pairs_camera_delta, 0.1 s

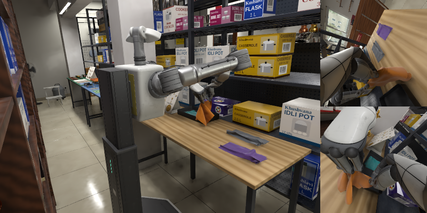R 370 -50 1529, 2 96 26, -48 -22 85, 0, tips 18 44 133, 18 59 134, 7 49 68, -11 46 60. L 310 -36 1492, 43 77 48, -53 -21 82, 0, tips 17 -43 136, 18 -58 136, 7 -49 68, -11 -47 61. Base. Camera 597, -6 -96 -28

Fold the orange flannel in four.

R: position x=-3 y=-2 z=-1 rotation rx=+0.1 ry=+0.1 rz=-0.3 thumb thumb_x=+1 thumb_y=+13 thumb_z=-5 index index_x=+2 index_y=-13 index_z=-5 middle middle_x=+0 middle_y=+0 middle_z=+0 ring ring_x=+0 ring_y=-1 ring_z=+1 | L: position x=-4 y=-1 z=-1 rotation rx=+0.1 ry=+0.1 rz=-0.3 thumb thumb_x=+2 thumb_y=-13 thumb_z=-4 index index_x=+1 index_y=+9 index_z=-3 middle middle_x=+0 middle_y=+1 middle_z=+0 ring ring_x=+0 ring_y=+1 ring_z=+0 | base forward=-49 left=+4 turn_left=+0.1
